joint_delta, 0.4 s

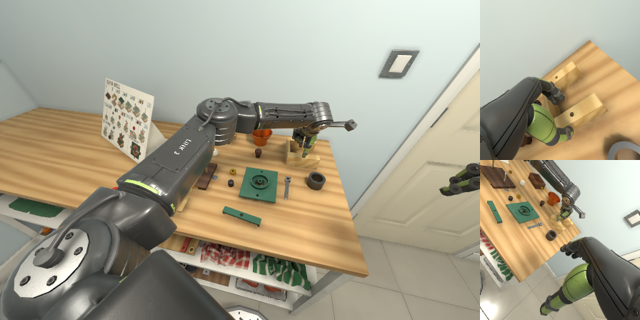R joints 132 61 -95 119 114 -71 16, 378 -166 300, 0 1 -100, 70 72 0, 96, tips 15 -12 123, 21 106 124, 4 106 125, -13 107 122, -28 104 102. L joints 96 18 -103 60 65 -70 73, 682 152 87, -1 1 -100, -91 -40 0, 50, tips 15 -14 124, 24 -79 126, 6 -79 125, -10 -40 66, -21 -39 60. Torso joints 409. Base. Head 36 41. Camera 92 48 506, 61 44 -66, 58 -81 0

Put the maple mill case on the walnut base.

R497502498505496504501500t500500500i500500500m500500500r500500500 L491501490502496513510501t500500500i500500500m501500500r500499500l499500500 T504 B500500500
